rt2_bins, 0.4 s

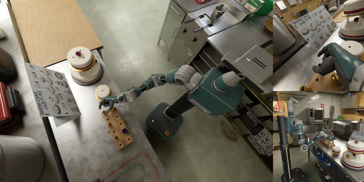R 499 -446 958, 84 7 -54, 8 -100 0, 23, tips 15 20 124, 15 74 126, 6 44 74, -10 41 66, -21 39 59. Base. Camera 567 -173 1822, -35 -21 -91, -65 75 8

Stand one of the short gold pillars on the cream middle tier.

0 128 128 106 128 128 128 193 128 128 128 128 128 128 128 128 128 128 128 128 128 128 128 128 128 128
